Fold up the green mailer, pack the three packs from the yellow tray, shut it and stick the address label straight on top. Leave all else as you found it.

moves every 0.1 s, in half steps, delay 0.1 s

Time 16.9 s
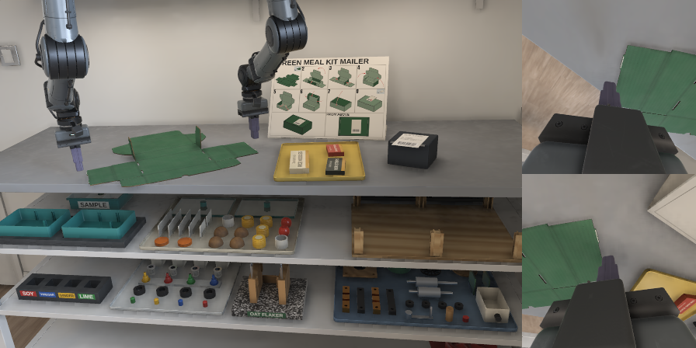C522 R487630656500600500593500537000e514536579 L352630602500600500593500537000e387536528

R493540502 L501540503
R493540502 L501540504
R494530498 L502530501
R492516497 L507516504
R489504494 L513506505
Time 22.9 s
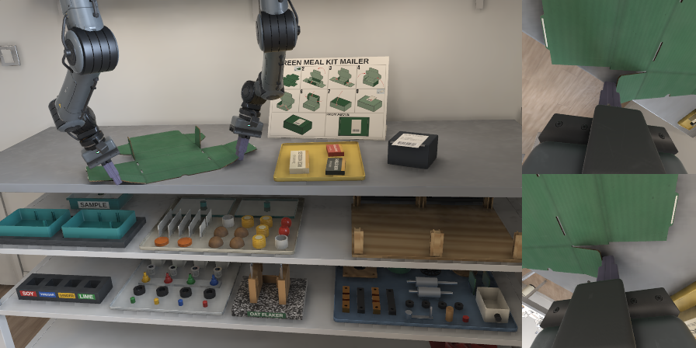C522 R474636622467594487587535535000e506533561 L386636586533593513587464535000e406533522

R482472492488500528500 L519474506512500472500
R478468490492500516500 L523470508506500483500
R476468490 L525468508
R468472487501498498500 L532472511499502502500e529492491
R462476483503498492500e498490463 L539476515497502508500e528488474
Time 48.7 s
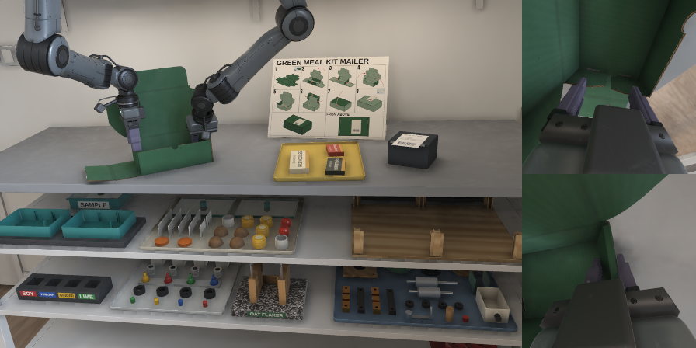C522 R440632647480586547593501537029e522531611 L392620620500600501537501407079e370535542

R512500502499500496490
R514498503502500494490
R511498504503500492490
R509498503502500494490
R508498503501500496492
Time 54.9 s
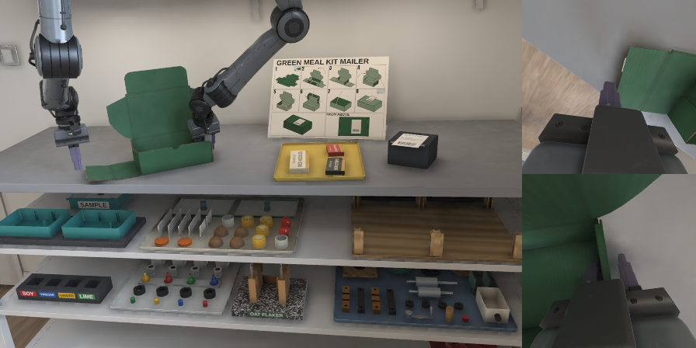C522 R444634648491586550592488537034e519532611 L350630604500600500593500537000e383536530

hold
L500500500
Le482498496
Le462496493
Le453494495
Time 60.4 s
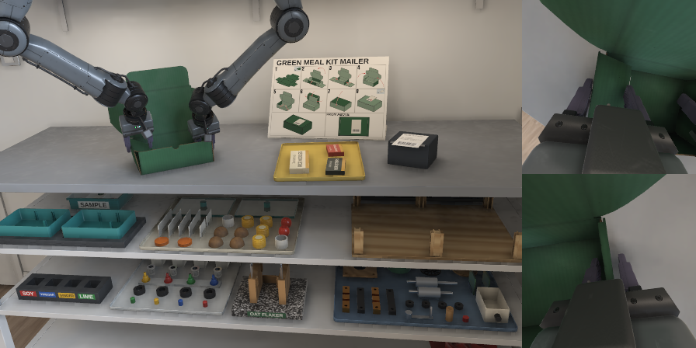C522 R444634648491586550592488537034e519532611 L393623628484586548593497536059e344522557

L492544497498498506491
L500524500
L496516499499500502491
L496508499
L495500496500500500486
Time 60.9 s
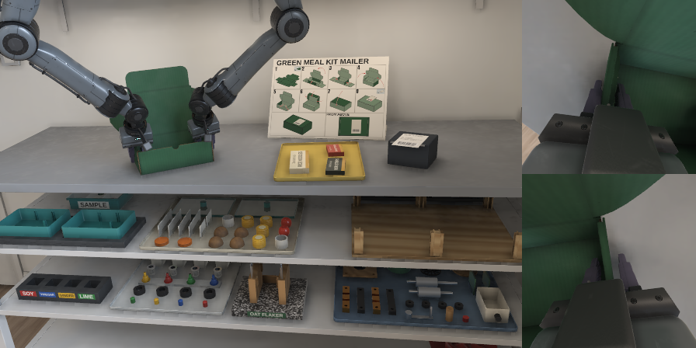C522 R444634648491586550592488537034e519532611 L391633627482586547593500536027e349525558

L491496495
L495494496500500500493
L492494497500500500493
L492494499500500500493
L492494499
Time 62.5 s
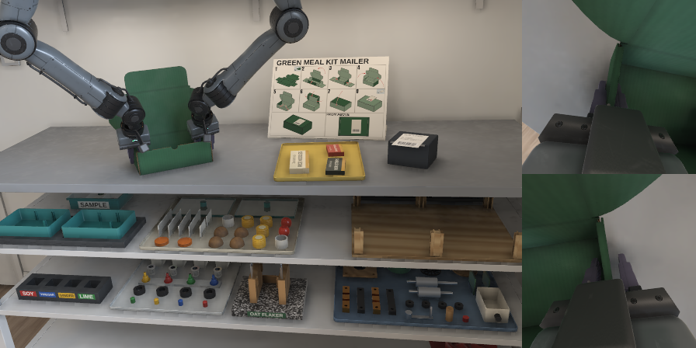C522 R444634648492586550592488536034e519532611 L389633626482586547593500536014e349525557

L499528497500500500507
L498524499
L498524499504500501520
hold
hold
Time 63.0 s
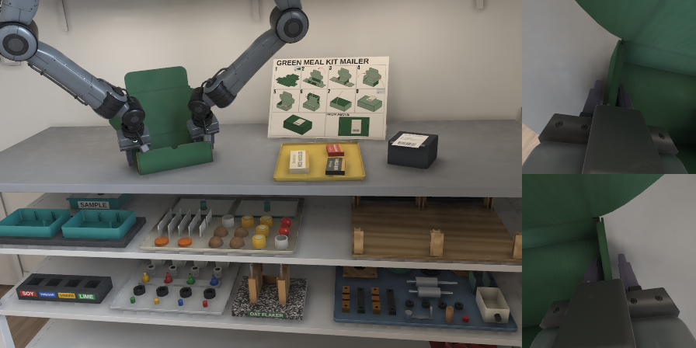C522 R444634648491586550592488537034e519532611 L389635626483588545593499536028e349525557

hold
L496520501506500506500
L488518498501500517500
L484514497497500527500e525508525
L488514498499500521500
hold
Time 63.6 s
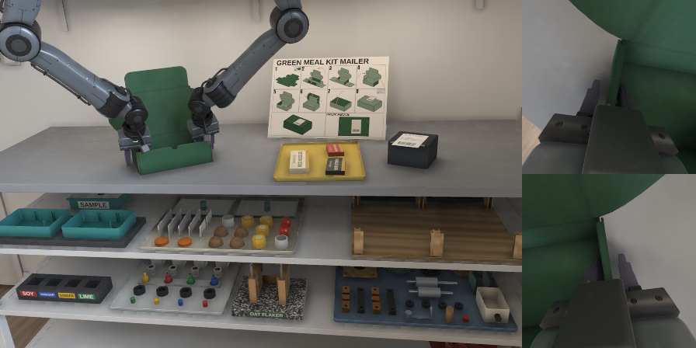C522 R444634648491586550592488537034e519532611 L388635625476588541593509536034e351526559

L496508501
L496500501
hold
hold
L498504499
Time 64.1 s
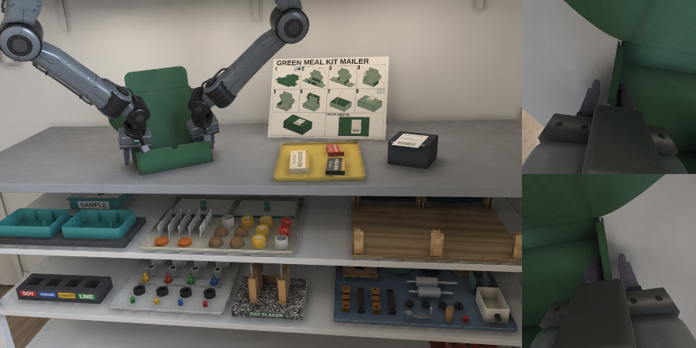C522 R444634648492586550592488536034e519532611 L387634625473587541593512536034e351526560

hold
R503504499501498503497 L500502500504500499497
R495498496496500511500e516494503 L506498502508500490500
R490492492492500523500 L511494504511500480500
R489492494494500519500 L509494503508500484500
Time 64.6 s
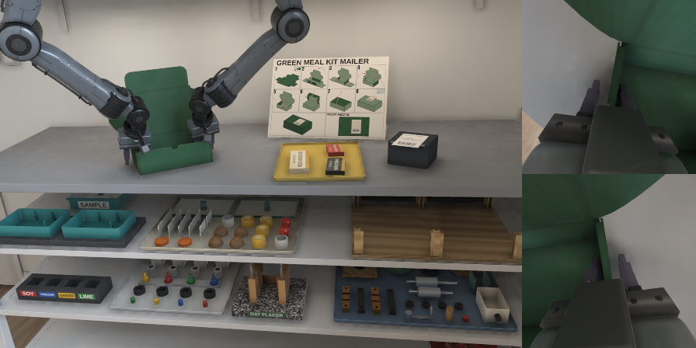C522 R444634648489587549593491536034e520532612 L388634626475587544593508537034e350526559

hold
hold
R500500500500500500497 L500500500500500500497
hold
R500500500500500500497 L500500500500500500497
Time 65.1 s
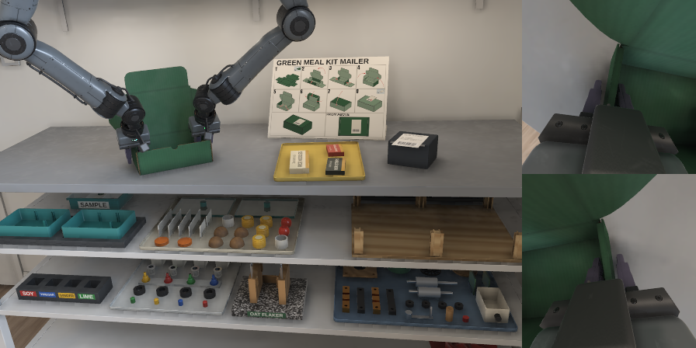C522 R442633647482587546593500537028e523531611 L389633626482587547593500537028e348525557

hold
R500500500500500500497 L500502500500500500497
hold
R500502500500500500497 L501500498500500500497
hold
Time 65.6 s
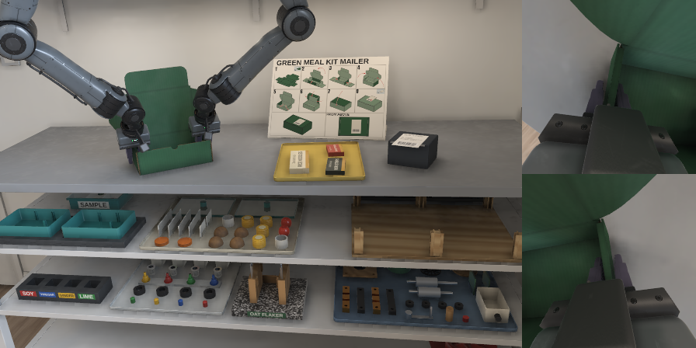C522 R442633647482587546593500537022e523531611 L389633626482587547593500537022e348525557

R498500499500500500497 L500500500500500500497
hold
R500500500500500500497 L500500500500500500497
hold
R500500500500500500497 L500502500500500500497
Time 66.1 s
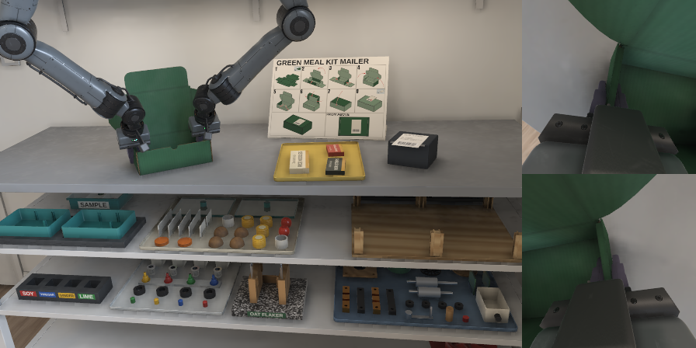C522 R442633647482587546593500536014e523531611 L389633626482587547593500537014e348525557

hold
hold
hold
B499502497
B499507487
B498516473
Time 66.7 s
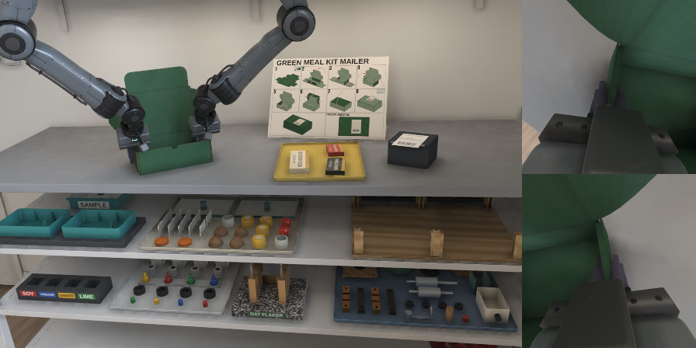C522 R443633647482587546593500536014e523531611 L389633626482587547593500536014e348525557

B497524459
B496532448
B496537439
B496541433
R498500499 B496543429
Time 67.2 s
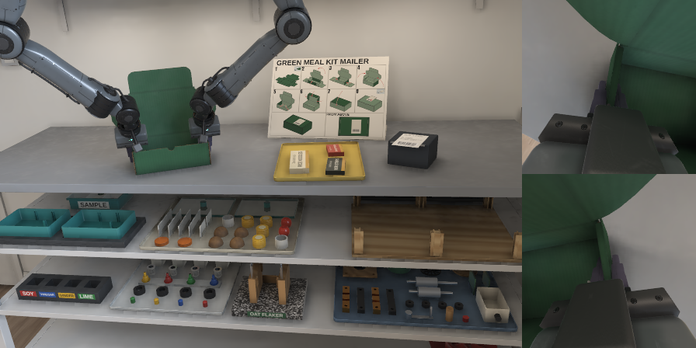C522 R445633641490587549598500520014e519531592 L389633629490587549598500521014e337525568

B496543428
B497542429
B497539435
B497534443
B497528453
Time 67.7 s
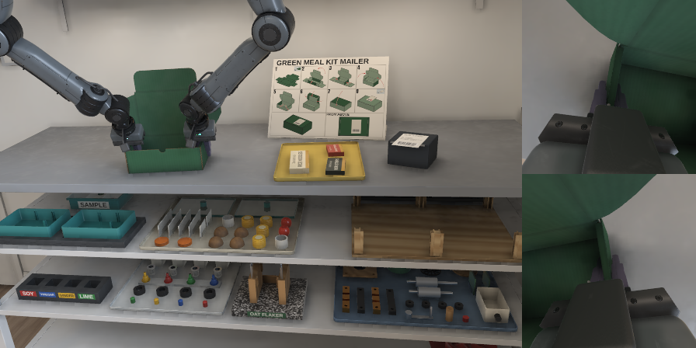C522 R446633630503587550600500494014e504531564 L389633634503587550600500494014e323525589

B497520465
B498512479
B499505492
hold
hold
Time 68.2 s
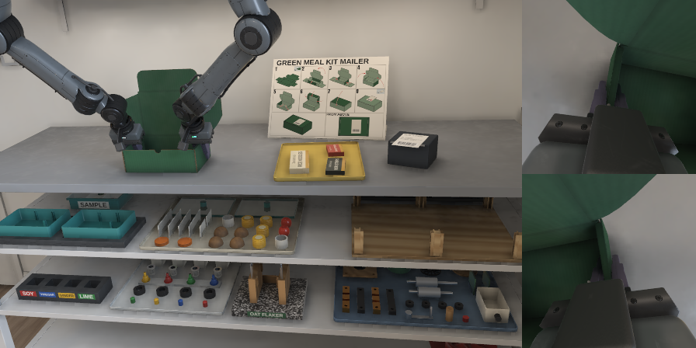C522 R446633625509587549598500482014e496531553 L389633635509587549598500482014e319525599

L502500501
hold
hold
R500500500500500500516 L500500500500500500516
hold
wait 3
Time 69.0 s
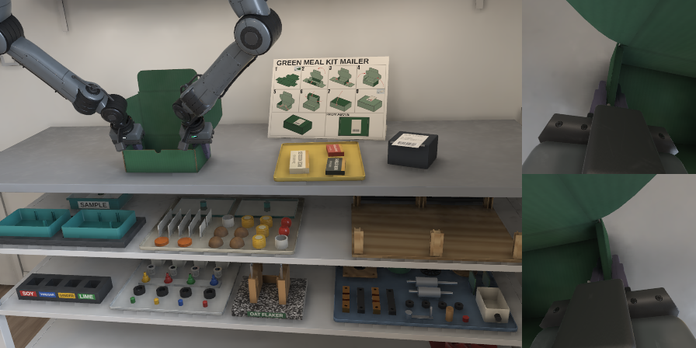C522 R446633626509587549598500482017e496531553 L389633635509587549598500482014e319525598

hold
R502498501500500500504 L500498500500500500504
R501486504501500498500 L499486504499500502500
R500468506499500496500 L496472505496500505500
R498446506501500498500 L495462496484500505500
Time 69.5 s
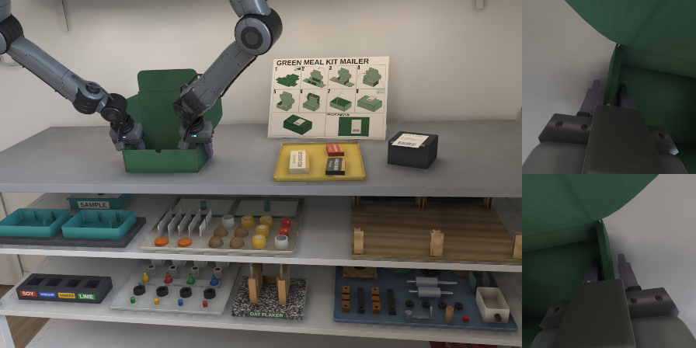C522 R446632626509587549598500482034e497531553 L389632636508587549598500482034e318524599

R499432502499500502516 L496456486469500504500
R501438496497500503500 L496454480465500505500
R506454494493500502512 L496452482464500507503
R515470488491498501500 L496452482462500506500e518522466
R525478488491498501500 L494454481463500504500
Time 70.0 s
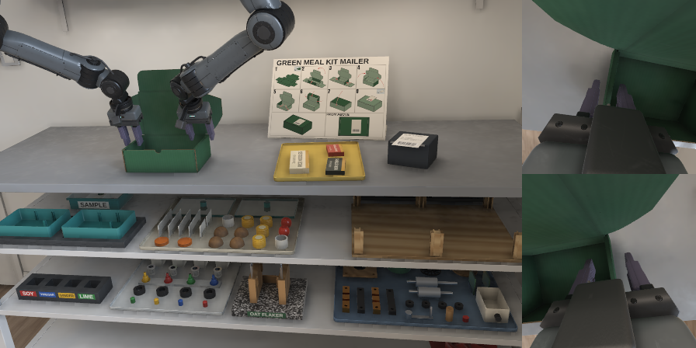C522 R446616626508588547598500482060e504528550 L388620632504596526598501482034e311524594

R529482489491500501500e525488481 L489462482469504504500
R530484485491500501500e524488481 L482470483477510500500
R532486486491500501500 L476480490489518494500
R536492483491500501500 L472488495501528490500
R538496481491500501500 L472494497509532486500
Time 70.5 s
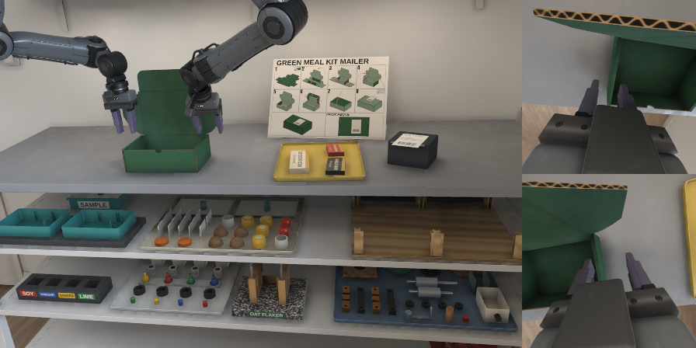C522 R454611622507592539599500483060e511525544 L385610629505600503597496474037e315527589

R541496480490498503527 L471496499510532484500
R541498480490498503500 L472496497510532484500
R541500480491500501500 L471494499511532485500
R540502482491500501500 L471494499511532485500
R541502480489500501500 L469496498510532484500
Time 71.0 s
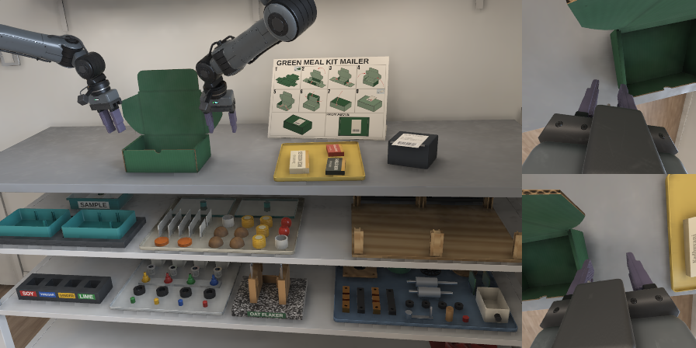C522 R465610616505595531599500484069e515522535 L377608628520598508583488446037e298518587

R541504478489500501500 L472496497510532484500
R539506478491500501500e512490489 L471494499510532482500
R539508478491498501500 L469494498510532482500
R539506478491498501500 L470494496510532484500
R540506476491500501500 L470494496511532485500
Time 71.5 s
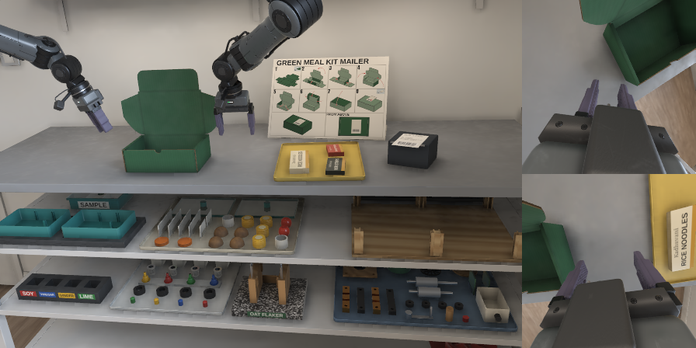C522 R475611611504597524599500485087e518519531 L369607627536593509563483424037e285508585

R539506478491500501500 L470494496511532485500
R541506480491500501500 L470494496510532484500
R541506478491500501500 L470494496510532484500
R540506476489500501500 L470494494510532484500
R537506477489498501500 L468494493510532484500
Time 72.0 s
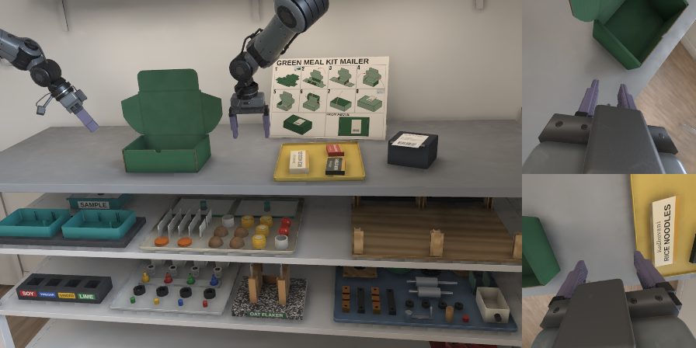C522 R487613604502599515599500485087e521516529 L360605626553585504530485406037e279500584

R539506479491498501500 L470494496510532484500
R541506478491500501500 L470494496510532484500
R541506478491500501500 L470494494510532484500
R539506478491500501500 L467494493511532487500
R540506476491500501500 L468492495511532487500
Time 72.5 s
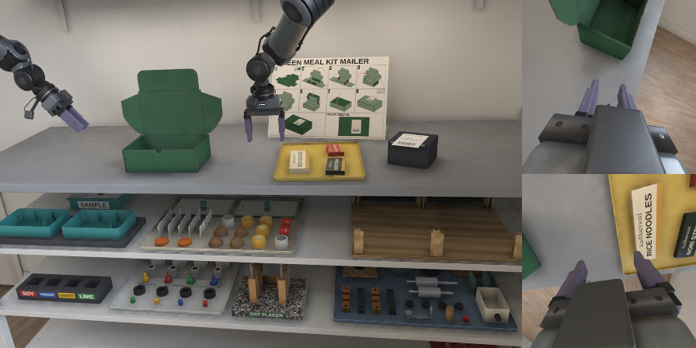C522 R498615598501600506599500486087e524514528 L352603625564576493498492400037e277496586

R537506479491500501500 L470494494509530486500
R523504489 L482496496505518491500
R508500496497498501500 L494498498501506496500
hold
R499500502500500500500
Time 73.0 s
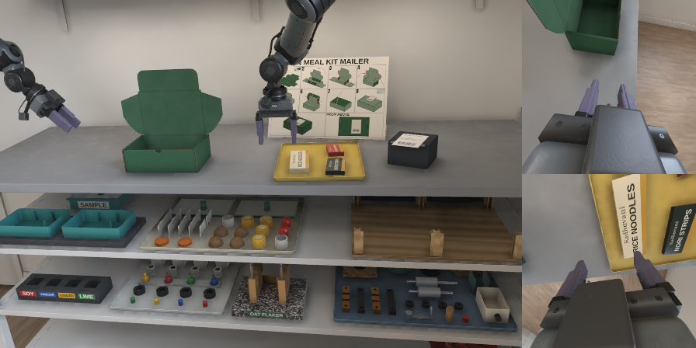C522 R505616594500600500599500487087e526512529 L346602624569571484478500403037e277495589

hold
R500500500
B502495502
B506484507
B510471512
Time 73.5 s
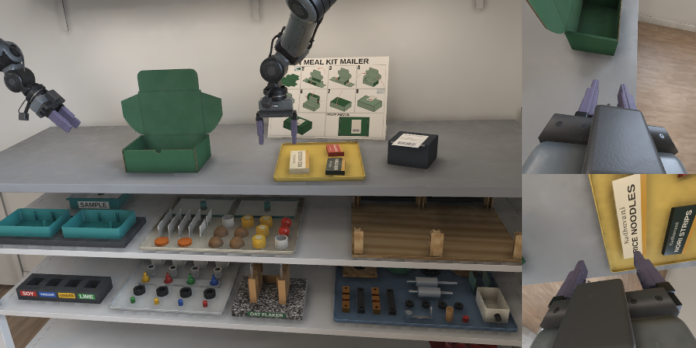C522 R506616594500600500599500487087e527512529 L346602623569571485478500402037e277495589

B512463514
B512465513
B508477509
hold
hold
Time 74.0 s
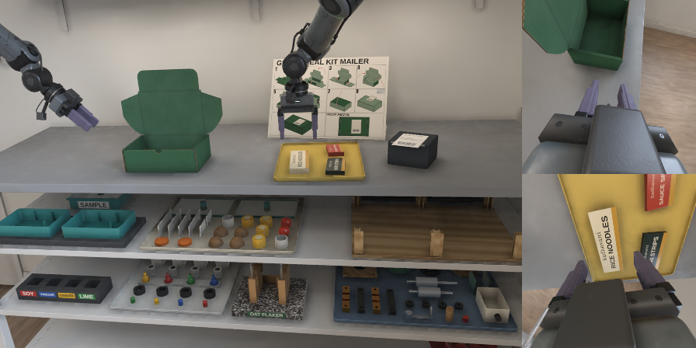C522 R522615602500600500600500491087e544512537 L361602624570571488482500402037e292495586

hold
hold
hold
hold
R503534503
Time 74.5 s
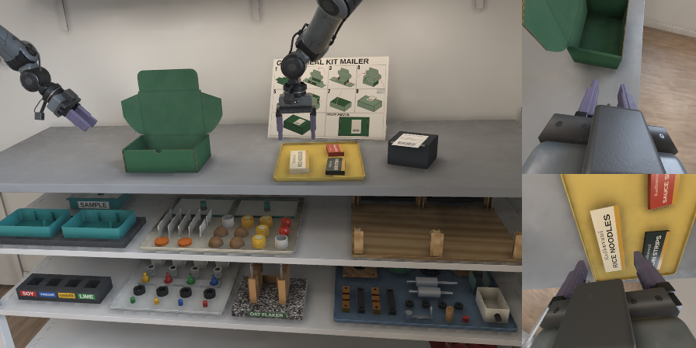C522 R520616601500600500600500491087e544512537 L359602624570571488482500402037e292495586

R506566506
R504572506500502500500
R506562506
R503554503
R499544502
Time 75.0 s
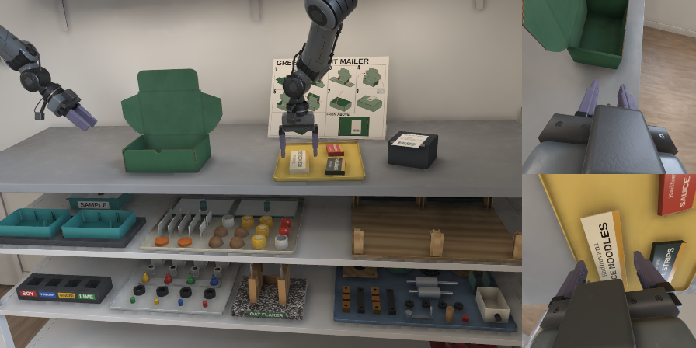C522 R522632603500600500600500490087e538517541 L359602624570571488482500402037e292495586

R500526500
hold
hold
R502500501500500500496
R500500500
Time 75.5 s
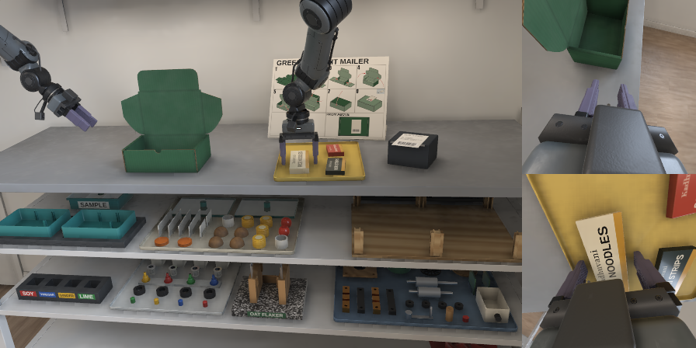C522 R522636603500600500600500490087e536520543 L359602624570571488482500402037e292495586

hold
R500500500500500500496
hold
R500500500500500500496
hold
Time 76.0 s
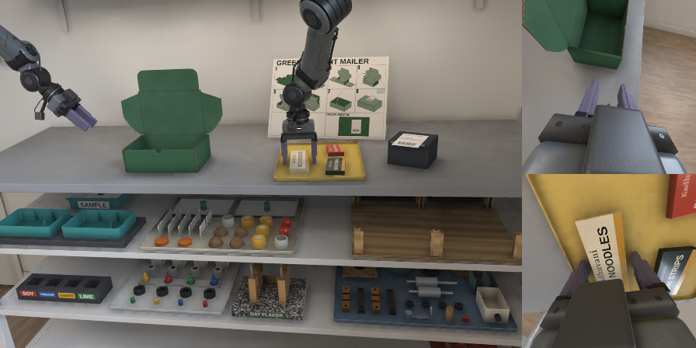C522 R522636603500600500600500490074e535520543 L359602624570571488482500402037e292495586

R500500500500500500496
hold
R500500500500500500496
hold
R500500500500500500496
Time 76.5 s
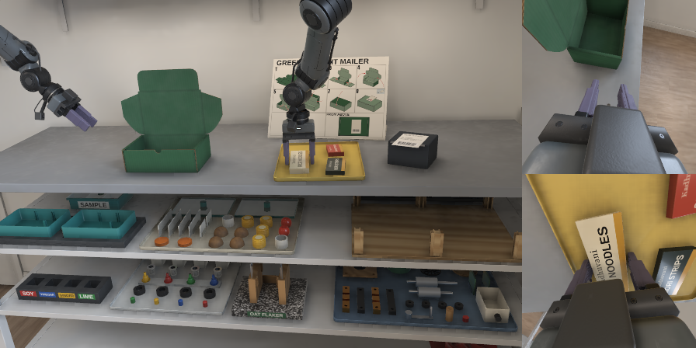C522 R522636603500600500600500490066e535520543 L359602624570571488482500402037e292495586

hold
R500500500500500500496
hold
R500500500500500500496
hold
